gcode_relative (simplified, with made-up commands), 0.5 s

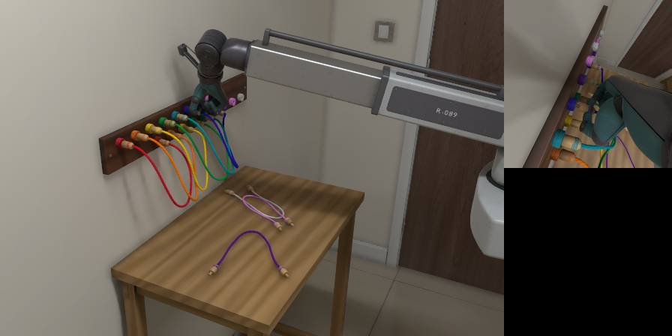R 881 66 312, 43 25 -87, -14 -93 -34, 0, tips 16 36 105, 19 58 103, 7 32 70, -8 28 64, -17 31 57. Base. Camera 189 1267 784, 36 -83 -42, -91 -40 1

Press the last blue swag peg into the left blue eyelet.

G91 G1 X1.0 Y0.0 Z-0.5
